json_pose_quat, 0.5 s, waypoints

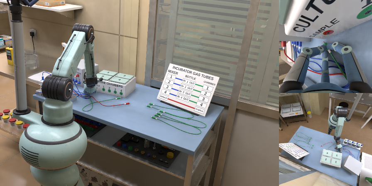R 544 247 20, 57 51 -65, -49 -43 -76, 3, tips 0 -4 144, 12 5 145, -10 5 146. Base. Camera -963 -969 897, 80 43 -42, 49 -87 5
{"arm": {"position": [0.544, 0.247, 0.020], "rotation": [0.383, -0.828, 0.374, -0.169], "gripper": 0.003, "thumb": [0.000, -0.004, 0.144], "index": [0.012, 0.005, 0.145], "middle": [-0.010, 0.005, 0.146]}, "base": [0.000, 0.000, 0.000]}

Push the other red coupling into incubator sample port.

{"arm": {"position": [0.540, 0.245, 0.026], "rotation": [0.385, -0.833, 0.361, -0.168], "gripper": 0.000, "thumb": [0.000, -0.001, 0.142], "index": [0.002, 0.001, 0.141], "middle": [0.000, 0.000, 0.141]}}
